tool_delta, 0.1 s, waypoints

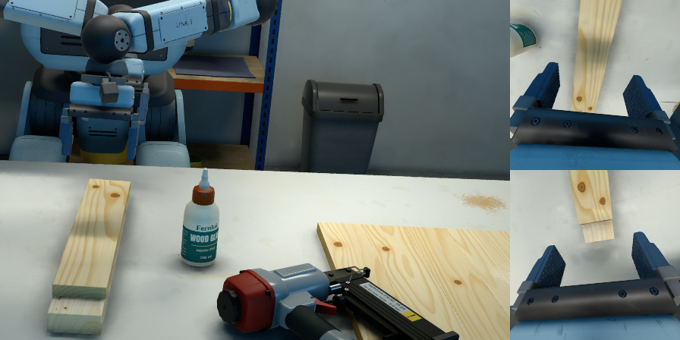R -215 498 1511, 3 87 -50, -100 0 -5, 94. L -201 479 1268, 1 97 -26, -100 0 -5, 90. Camera 1420, 4 36 93, 100 -10 0

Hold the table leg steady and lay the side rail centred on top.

done
